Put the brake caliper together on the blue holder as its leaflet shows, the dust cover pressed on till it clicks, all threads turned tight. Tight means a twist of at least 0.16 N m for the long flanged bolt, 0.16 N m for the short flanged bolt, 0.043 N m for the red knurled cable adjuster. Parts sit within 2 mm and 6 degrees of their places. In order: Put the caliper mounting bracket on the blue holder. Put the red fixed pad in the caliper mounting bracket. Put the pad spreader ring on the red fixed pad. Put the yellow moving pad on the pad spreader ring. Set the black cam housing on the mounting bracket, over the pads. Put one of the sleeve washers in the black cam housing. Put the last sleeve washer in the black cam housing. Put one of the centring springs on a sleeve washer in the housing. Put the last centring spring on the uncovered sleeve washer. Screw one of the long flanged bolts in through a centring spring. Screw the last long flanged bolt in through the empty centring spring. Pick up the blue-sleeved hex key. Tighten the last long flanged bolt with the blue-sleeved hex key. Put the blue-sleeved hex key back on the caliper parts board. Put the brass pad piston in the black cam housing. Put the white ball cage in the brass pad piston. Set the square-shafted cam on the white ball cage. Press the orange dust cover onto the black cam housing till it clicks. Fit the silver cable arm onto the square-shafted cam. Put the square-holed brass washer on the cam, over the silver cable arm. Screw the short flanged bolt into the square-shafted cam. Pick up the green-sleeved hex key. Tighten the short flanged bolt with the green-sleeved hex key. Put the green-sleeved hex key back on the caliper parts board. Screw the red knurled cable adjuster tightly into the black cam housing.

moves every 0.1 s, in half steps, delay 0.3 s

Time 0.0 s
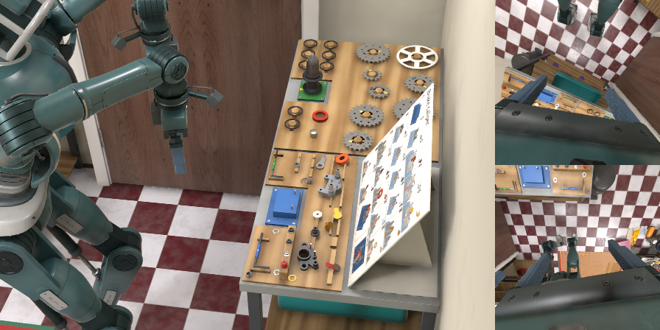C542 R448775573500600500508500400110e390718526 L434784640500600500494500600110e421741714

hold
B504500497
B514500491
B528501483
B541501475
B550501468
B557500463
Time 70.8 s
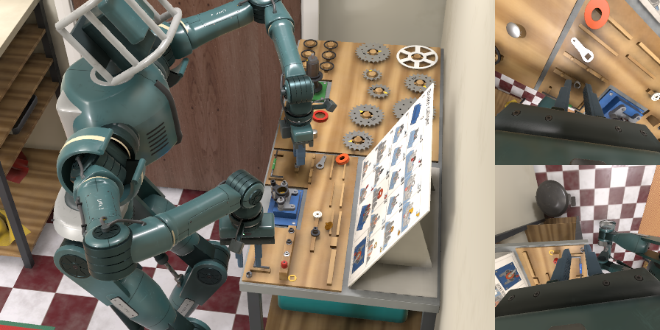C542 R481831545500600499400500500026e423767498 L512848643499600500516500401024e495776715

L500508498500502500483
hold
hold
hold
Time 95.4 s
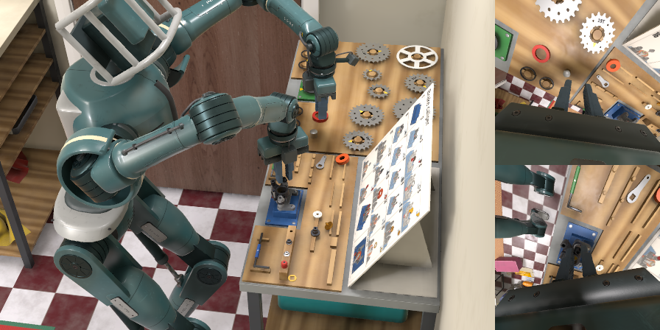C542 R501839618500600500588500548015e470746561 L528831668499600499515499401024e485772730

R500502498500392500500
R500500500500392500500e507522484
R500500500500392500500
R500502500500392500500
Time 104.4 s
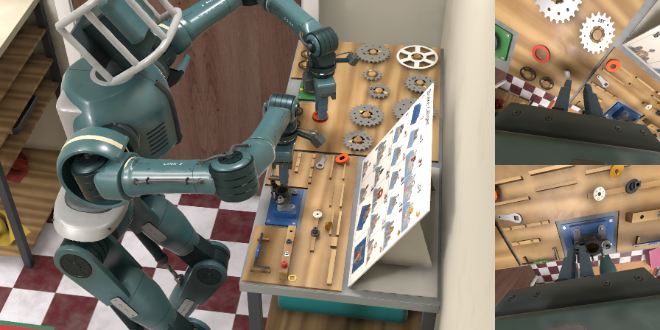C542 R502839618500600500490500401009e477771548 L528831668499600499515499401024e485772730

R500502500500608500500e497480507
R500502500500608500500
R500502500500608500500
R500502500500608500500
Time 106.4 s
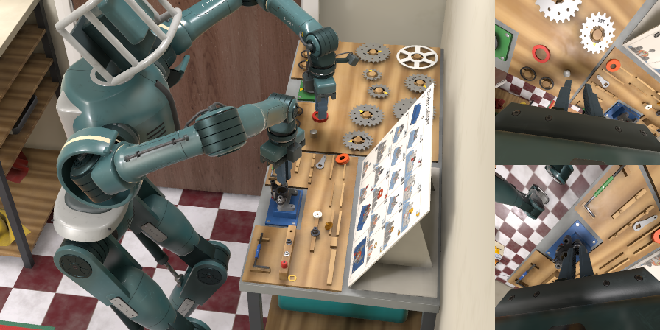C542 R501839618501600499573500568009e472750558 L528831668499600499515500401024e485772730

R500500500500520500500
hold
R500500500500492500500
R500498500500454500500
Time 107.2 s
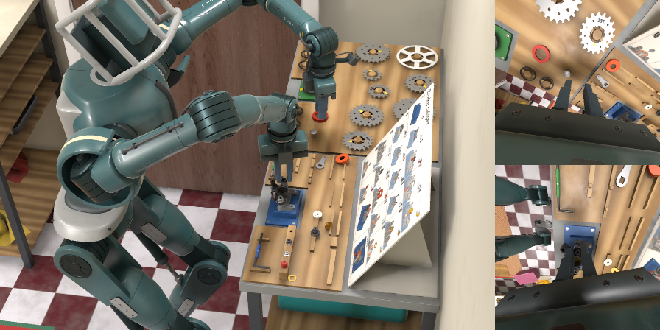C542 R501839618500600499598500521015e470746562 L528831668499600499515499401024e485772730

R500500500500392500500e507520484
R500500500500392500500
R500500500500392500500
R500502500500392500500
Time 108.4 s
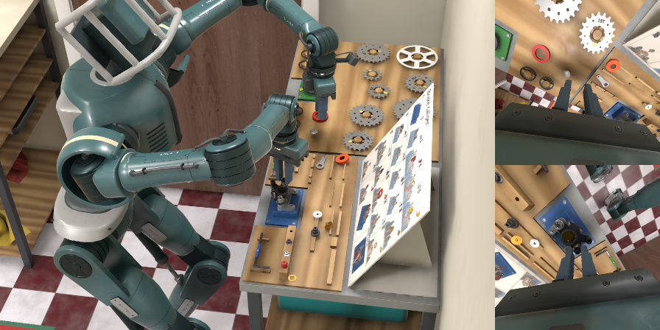C542 R502839618500600500411500545015e476763550 L528831668499600499515499401024e485772730

R500500500500392500500
R500502500500392500500
R500500500500392500500e502510498
R500500500500392500500
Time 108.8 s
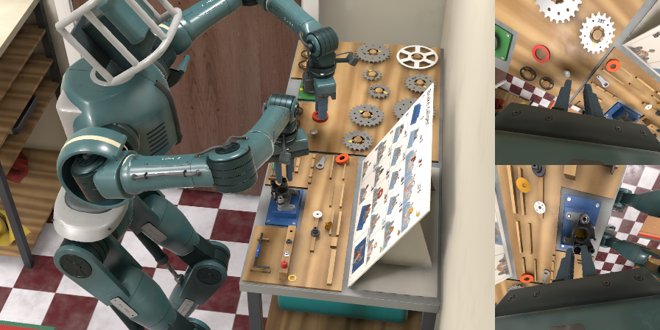C542 R502839618500600500406500465015e477767549 L528831668499600499515499401024e485772730

R500500500500398500500
R500500500500436500500
hold
R500500500
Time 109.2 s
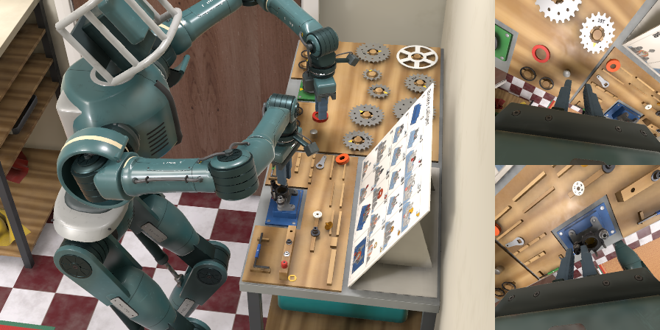C542 R502839618500600500462500407015e477770548 L528831668499600499515499401024e485772730

hold
R500500500500500500486
hold
hold
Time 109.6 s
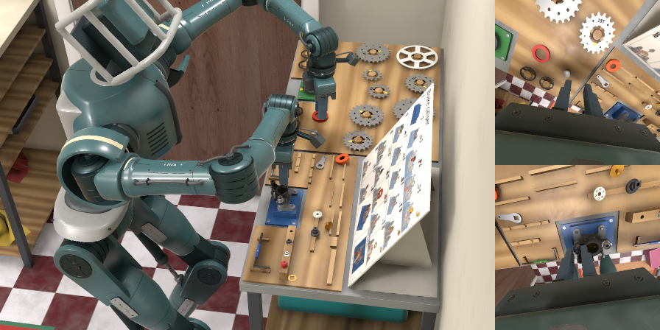C542 R502839618500600500490500401015e477772548 L528831668499600499515499401024e485772730

hold
R500500500500508500500
R500500500500546500500
R500500500500586500500e499486506
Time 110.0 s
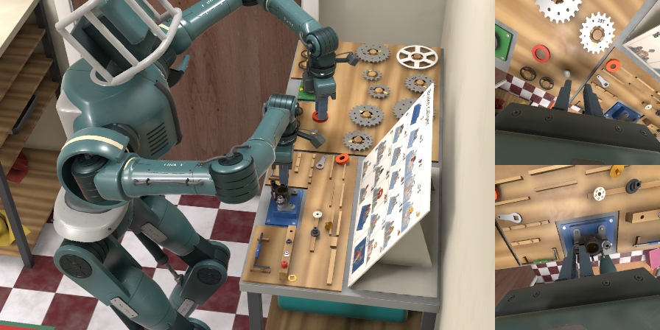C542 R502839618500600500490500401008e477772548 L528831668499600499515499401024e485772730

R500500500500604500500
R500500500500608500500
R500500500500608500500
R500500500500608500500e495476507
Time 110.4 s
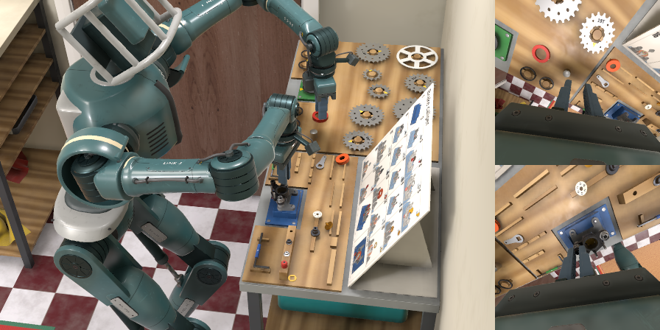C542 R502839618500600500448500415008e477770548 L528831668499600499515499401024e485772730

R500500500500610500500
R500500500500608500500
R500500500500608500500
R500500500500608500500
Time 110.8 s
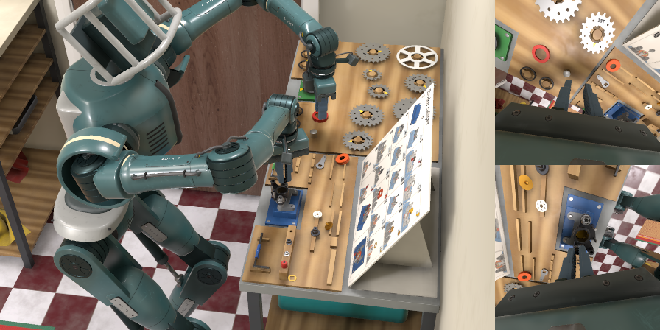C542 R502839618500600500402500481008e477767549 L528831668499600499515500401024e485772730

R500500500500608500500
R500500500500608500500e494474511
R500500500500608500500
R500500500500608500500
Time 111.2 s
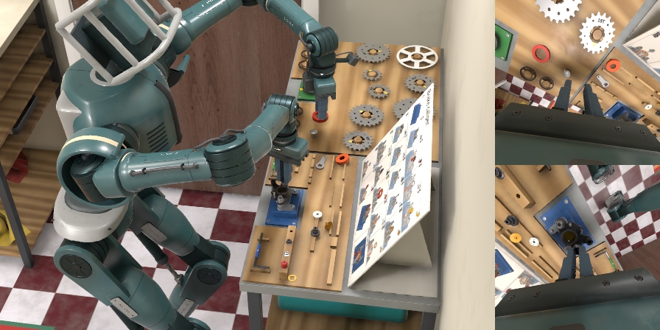C542 R502839618501600500419500559008e476763550 L528831668499600499515499401024e485772730

R500500500500608500500
R500500500500608500500
R500500500500608500500e491470518
R500500500500608500500
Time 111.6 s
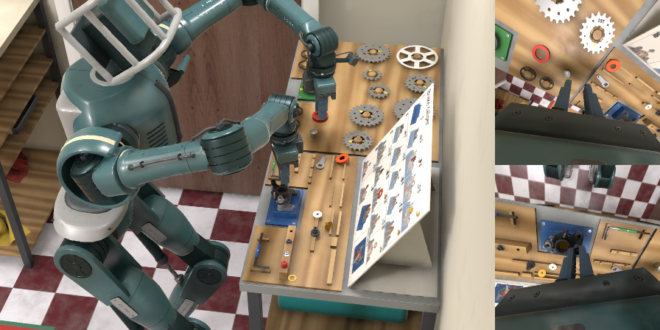C542 R502839618501600500489500599008e475758553 L528831668499600499515499401024e485772730

R500500500500608500500
R500500500500608500500
R500500498500608500500
R500500498500600500510
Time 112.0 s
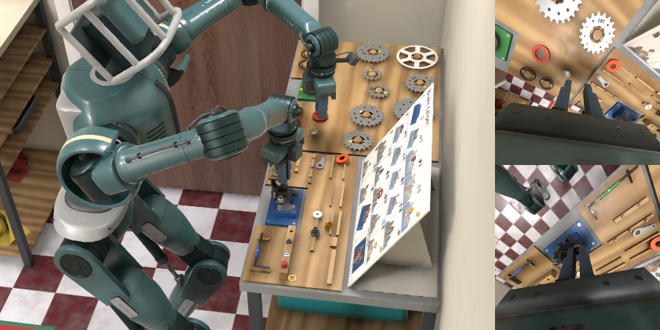C542 R502840618501600500565500576008e473752557 L528831668499600499515499401024e485771730

R500500500500562500506
R502500500500522500500
hold
R500500500500492500500
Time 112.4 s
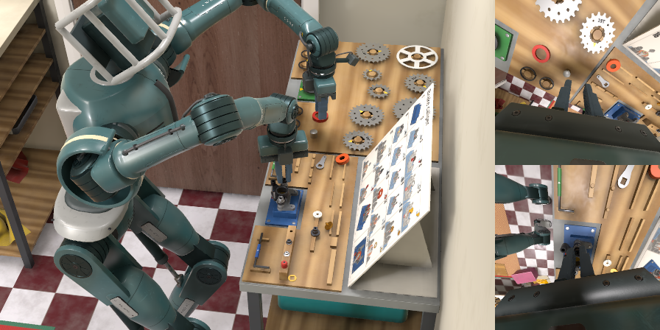C542 R501840618501600499600499510014e470746561 L528831668499600499515499401024e485771730

R498500500500454500500
R498498500500412500500
R500498500500394500500
R502500500498392500500
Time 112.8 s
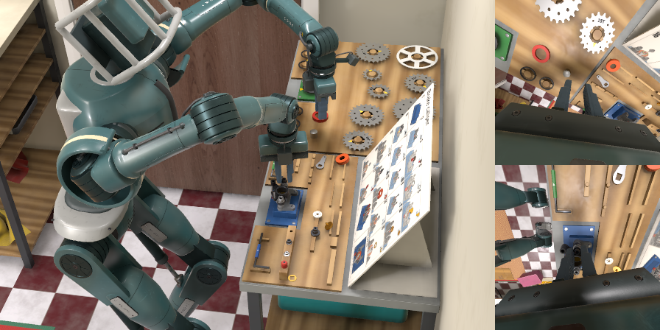C542 R502840618501600499599499513014e470746562 L528831668499600499515499401024e485771730

R502502500498392500500
R500500500500394500500e507522484
R500500500500394500500
R500500500500392500500
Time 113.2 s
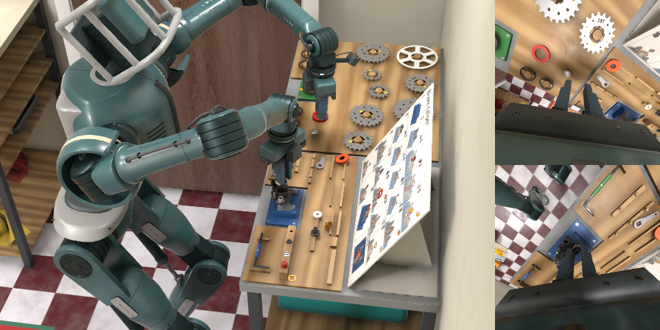C542 R502839618500600499560500580014e473752557 L528831668499600499515499401024e485771730

R500500500500392500500
R500502500500392500500
R500502500500392500500
R500500500500392500500e502516489
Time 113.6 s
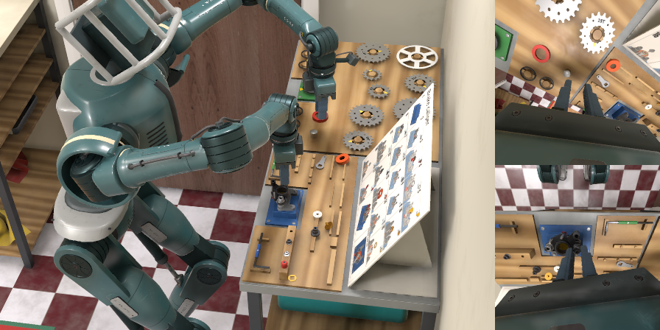C542 R502839618500600500483501599014e474757553 L528831668499600499515499401024e485771730

R500500500500392500500
R500500500500392500500
R500500500500392500500
R500500500500390500500
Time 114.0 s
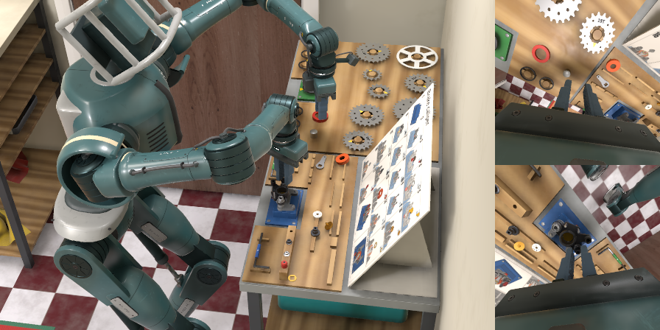C542 R502839618501600500416501554014e476762551 L528831668499600499515500401024e485772730

R500500500500392500500
R500500500500392500500e501510496
R500500500500392500500
R500500500498392500500
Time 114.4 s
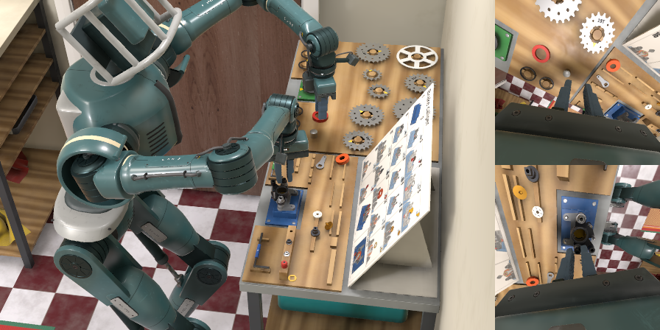C542 R502839618501600500403501474014e477767549 L528831668499600499515499401024e485772730

R500502500498392500500
R500500502500400500500
R500500500500438500500
hold
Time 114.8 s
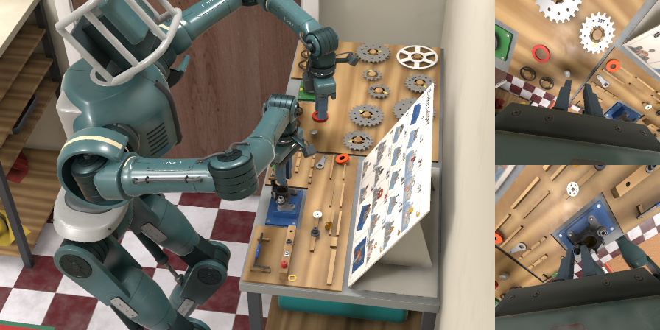C542 R502839618501600499453500412014e477770548 L528831668499600499515499401024e485772730

hold
R500500500500500500500
hold
R500500500500500500486
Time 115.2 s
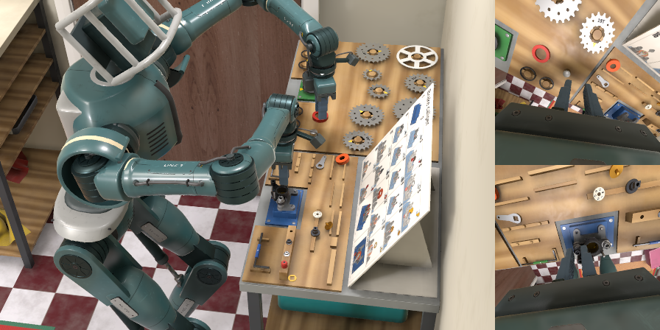C542 R502839618501600499489500401014e478772548 L528831668499600499515499401024e485772730

hold
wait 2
R500500500500508500500
R500500500500546500500e498488502
R500500500500586500500
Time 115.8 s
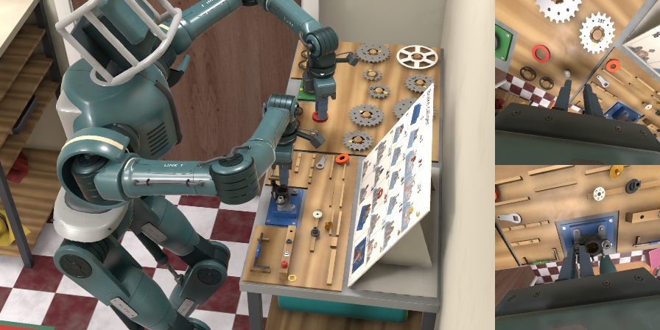C542 R502839618501600499490500401009e478772548 L528831668499600499515499401024e485772730

R500502500500604500500
R500502500500608500500
R500502500500608500500e497482505
R500502500500608500500
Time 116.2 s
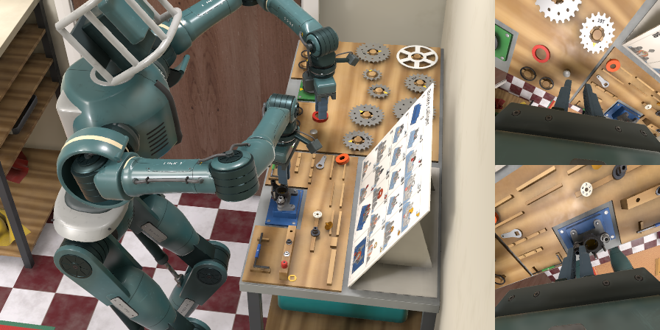C542 R502839618500600499457500410009e477770548 L528831668499600499515499401024e485772730

R500502500500608500500
R500502500500610500500
R500502500500608498500
R500502500500608498500e495476509
